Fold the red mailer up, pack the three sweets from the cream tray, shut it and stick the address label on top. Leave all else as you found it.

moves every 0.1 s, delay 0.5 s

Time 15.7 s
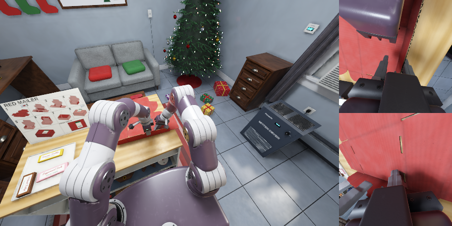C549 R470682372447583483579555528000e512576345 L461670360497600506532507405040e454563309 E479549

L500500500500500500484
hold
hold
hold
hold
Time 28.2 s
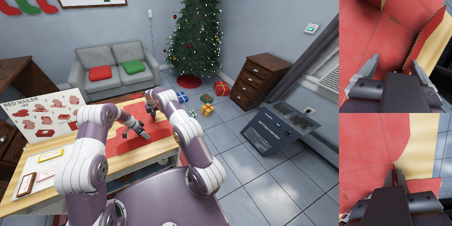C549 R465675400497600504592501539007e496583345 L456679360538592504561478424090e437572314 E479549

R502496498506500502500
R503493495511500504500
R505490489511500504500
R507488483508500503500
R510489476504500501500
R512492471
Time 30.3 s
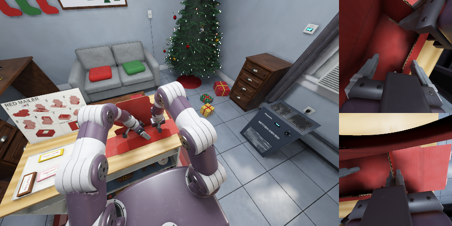C549 R476679374493599515592501539006e500565334 L456679361539592505560479423090e436573316 E479549

R502514498
R502516497
R502515497
hold
hold
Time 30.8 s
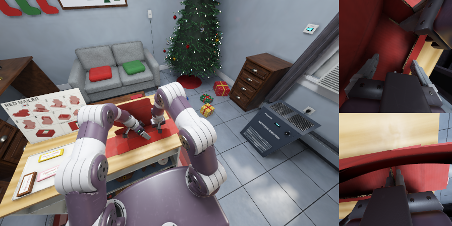C549 R477680374494599514592500538007e499565334 L456679360539592505560479423091e437573315 E479549

hold
R502510498495501498500 L501500501501498501500
R501511498492501496500 L502493502502497501500
R501511499493500497500 L504483499501497501500
L506475495500498501490
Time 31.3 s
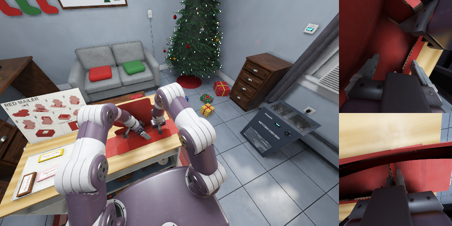C549 R477682373494599514592500538007e499566334 L456679360539592505560479423091e437572315 E479549

R501510499 L508470490500499500500
L507469489501500500475
L496481492505505501500
L482495497509511502500
L474501501511514502500
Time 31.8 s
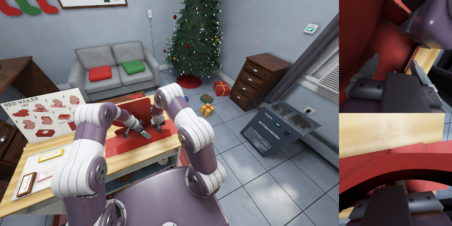C549 R477682373496600508593501538007e499568335 L457674359537592507563481425090e438569312 E479549

L473502501511513502500
L472503499511512502500
L470505497510511502500
L465508492507507502500
L459511487505503501500
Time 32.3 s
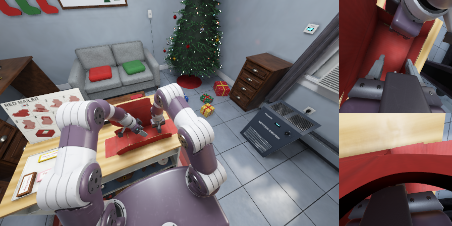C549 R477682373496600508593500538006e499568336 L453665356537592514553492416060e436559304 E479549

L455512483504501500500
L454514481
L454515481502500501500
L453515481502499501500
L453514481502499500500
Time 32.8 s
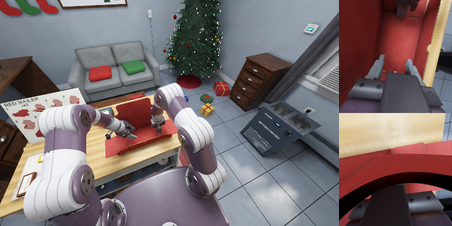C549 R477682373496600508593500538006e499568336 L435668353538590523539507408060e425561301 E479549

L457513481501499500500
L472508489
L490504496500500501500
hold
L501500501
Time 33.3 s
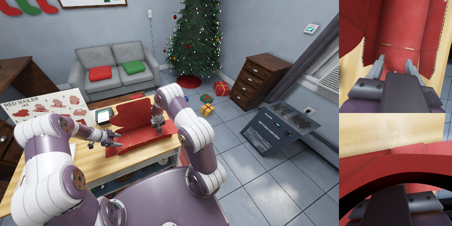C549 R477682373496600508593500538006e499568336 L413675344538588528540511409060e413565297 E479549

hold
hold
L501500502
hold
hold
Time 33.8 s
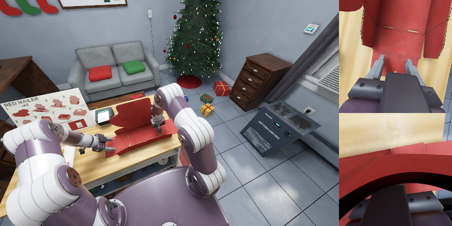C549 R477682373497600508593500538006e499568336 L403678340538588529540513409060e405569294 E479549

hold
R501510498495500498500 L491499521502499500500
R501511497492500497500 L484499540503499500500
R501511497492500497500 L487500544503500500500
L497501537502500501500
L514500526502499501500
L529500513501499501500
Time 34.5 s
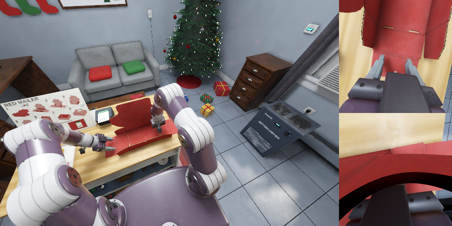C549 R477682373497600508593500538006e499568336 L403678340538588529540513409060e405569294 E479549

L532498492497500502500
L528498475493501504500
Re498508503 L525498472493500507500e520476496
L527500477494500511500
L533500486494500513500
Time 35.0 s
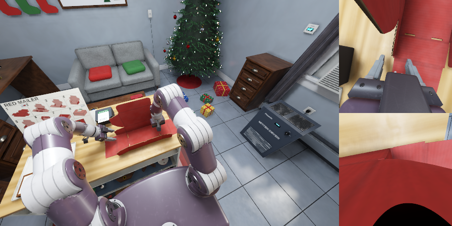C549 R477682372499600501593500538007e499569337 L401678358537587532540516410060e405576302 E479549

L538500495493500513500
L538500509494500513500
L533500522495499512500
L525500531495499511500
L515500532495499510500
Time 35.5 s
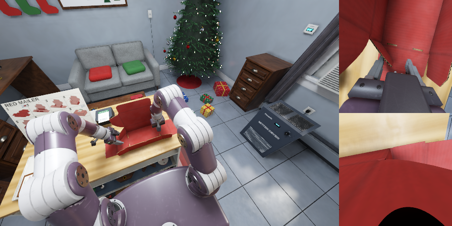C549 R477683372499600501593500538006e499570337 L415678349527593525540513409060e416566301 E479549

L506500521497500507500
L501500509
L500500502501500500500
hold
hold
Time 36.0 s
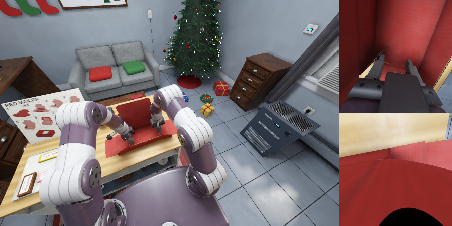C549 R477683372499600501593500538006e498570337 L432678355504599515538512408060e435563308 E479549

hold
hold
L499500501
hold
hold
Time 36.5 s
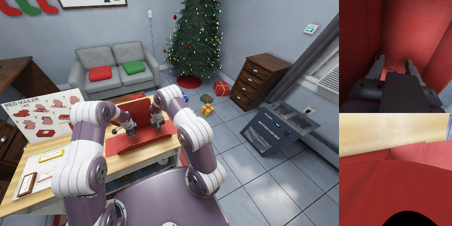C549 R477683372499600501593500538006e498570337 L434678360498599513537512408060e438565311 E479549

R502510498 L502498485496497500500
R502511498 L502497469492493499462
L496498464492490497500
L486499466493488496460
L472501470495486495478
L462502473497484494500
L456502475498482494500
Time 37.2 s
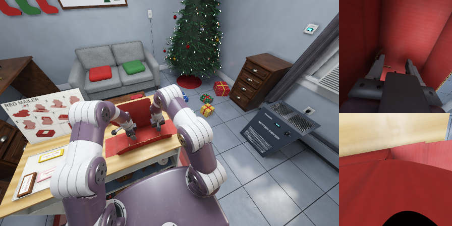C549 R477683372499600501593501538006e498570337 L434677356498600510539509409060e438564310 E479549

L456502474498482494500
L463502472498482494500
L474503468498482494500
L491504460497483495500
L507504456497484495500
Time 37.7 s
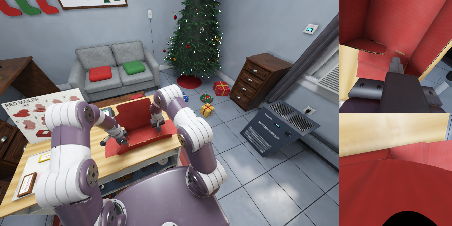C549 R477683372499600501593501538006e498570337 L422677340506600502561498421000e429560305 E479549

L519504461498484496500
L527504472499485497500
L534504490499486498500
L535504508500487499500
L517503526503488501500
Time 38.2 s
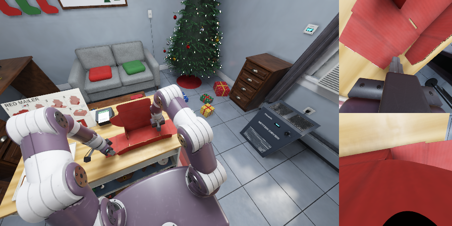C549 R477683372499600501593500538006e499570337 L409679322517599503582488444000e414559297 E479549

L497501537505489502500
L487500538502490500500
L488500536497491498500
L496500537493491499500
L506500540491491502500
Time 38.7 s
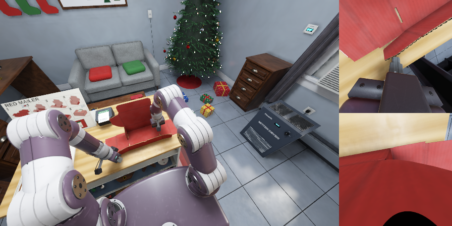C549 R477683372499600501593500538006e498571337 L423681316519598507593484468000e419558294 E479549

L518500536492490505500
L527500529493490506500
L532500520493490505500
L533499511493490505500
L534499500494490506500
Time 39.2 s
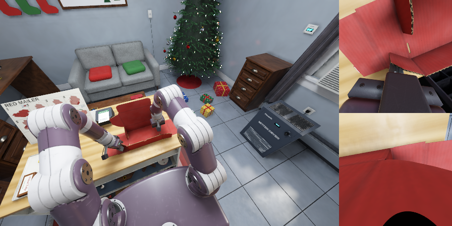C549 R477683372499600501593500538006e499570337 L420681335517598506598484485000e420561303 E479549

L532500492496491506500
L520500493499494504500
L507500497
L501500500500499499500
hold
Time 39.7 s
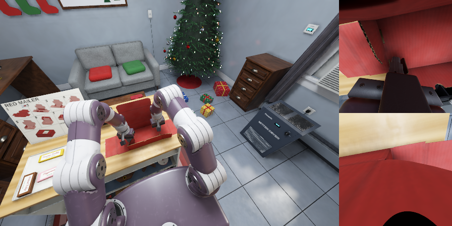C549 R477683372499600501593500538006e499570337 L436681345506600493600495506000e436565312 E479549

hold
L487500505502496498500
L473500508504492496500
L467500504505490497500
L467500497505490499500
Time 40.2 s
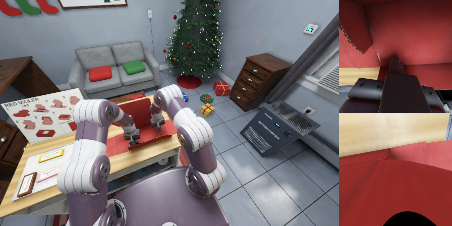C549 R477683372499600501593500538006e498570337 L441681343503600492599498511000e441564312 E479549

L466499493504490501500
L462498492502490501515
L457496493501492501500
L454496493500494501524
L454497492499496501500
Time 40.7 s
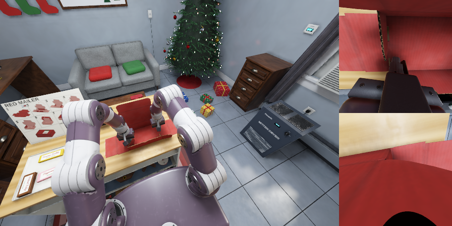C549 R477683372499600501593500538006e499570337 L429681344508600500597493524000e431564310 E479549

L456499491499498501524
L467505493
L480510496500500501507
L492510499
L498506500
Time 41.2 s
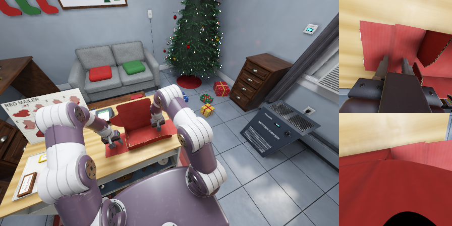C549 R477683372499600501593500538006e499570337 L406680340507600503593492537039e417563306 E479549

L501505500
L501504500
L501503501
hold
hold
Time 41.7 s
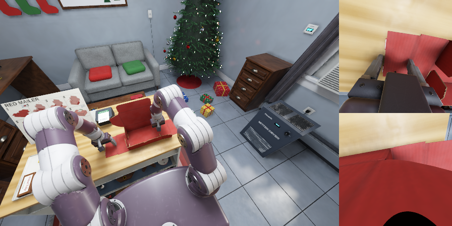C549 R477683372499600501593500538006e499570337 L396683338507600503593493537070e410567305 E479549

R501511497 L503502502
L506502503
R500511496 L509501505
L511501505
L508501504
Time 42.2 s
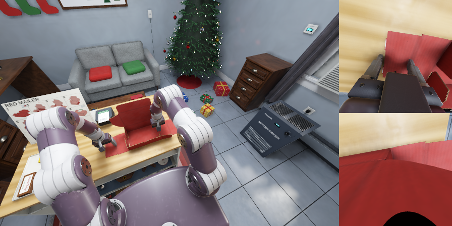C549 R477683373499600501593500538006e498571337 L396684338505600502593494537070e410568305 E479549

L507500504
L507497504
L507494503
L507490503501500498507
L508488503
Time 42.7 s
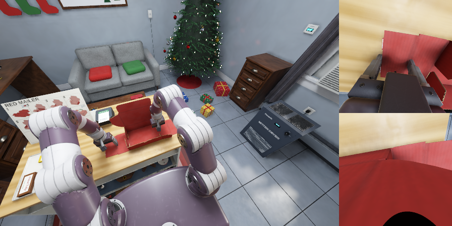C549 R478683372500600501592500538006e499570337 L398684339505600502593495537073e412567306 E479549

L509485504
L511483504
L512483504
L513484505
L514485506
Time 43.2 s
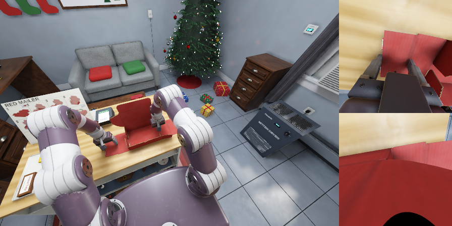C549 R478683372500600501592500538006e499570337 L399680339504600502593495537073e414565305 E479549

L515487506
L514492506
L512496505500500498490
L505499502
L500502500501501498463
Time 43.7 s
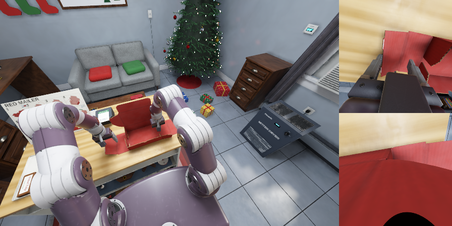C549 R477683372500600501592500538006e498571337 L401672340504600502593495537072e416560302 E479549

L498503499
hold
hold
hold
hold
